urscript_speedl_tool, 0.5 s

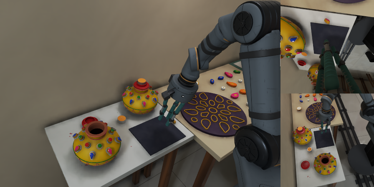R 150 593 643, -22 97 4, 97 22 -13, 29. Base. Camera 1426, 4 59 81, 100 -7 0

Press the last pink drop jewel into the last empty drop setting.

speedl(in_tool([0.100, 0.097, 0.045, -0.39, -0.02, 0.20]), a=5)
rq_move(196)
set_base([0.000, 0.000, 0.000])
